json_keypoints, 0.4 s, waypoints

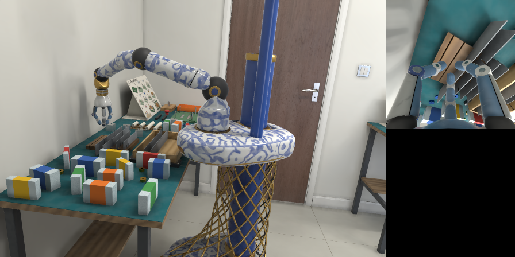R 441 -478 907, -1 0 -100, -82 57 0, 21, tips 0 -19 146, 16 9 147, -16 9 147. Base. Camera 709 1070 1342, -44 -85 -28, -89 45 5
{"arm": {"points": [442.2, -477.1, 1027.0, 458.1, -489.3, 906.9, 424.5, -465.8, 907.1], "thumb": [0.0, -18.7, 146.2], "index": [16.1, 9.3, 146.6], "middle": [-15.9, 8.8, 146.8]}, "base": [0.0, 0.0, 0.000]}

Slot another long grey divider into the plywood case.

{"arm": {"points": [442.1, -477.1, 1027.1, 458.3, -489.5, 907.0, 424.4, -465.8, 907.1], "thumb": [0.0, -19.2, 146.1], "index": [16.1, 9.3, 146.5], "middle": [-16.2, 8.9, 146.9]}, "base": [-13.1, 33.0, 0.000]}
